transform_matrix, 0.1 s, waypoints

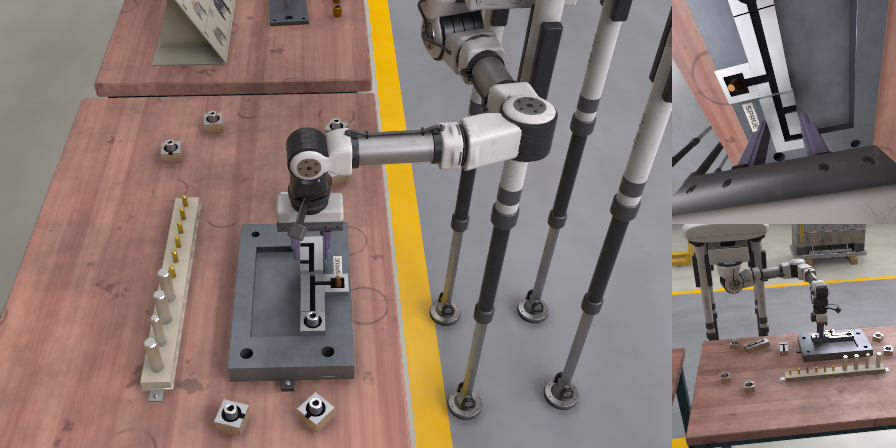R 547 399 918, 0 -1 -100, 100 -4 0, 41. Base. Camera 562 1334 1895, -4 -71 -70, -100 7 -1
matrix: 0.043 0.999 0.002 0.547 0.999 -0.043 -0.006 0.399 -0.006 0.003 -1.000 0.918; gripper: 0.041
base: 0.000 0.000 0.000

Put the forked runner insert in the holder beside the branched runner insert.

matrix: 0.058 0.998 0.003 0.546 0.998 -0.058 -0.005 0.399 -0.005 0.003 -1.000 0.915; gripper: 0.000
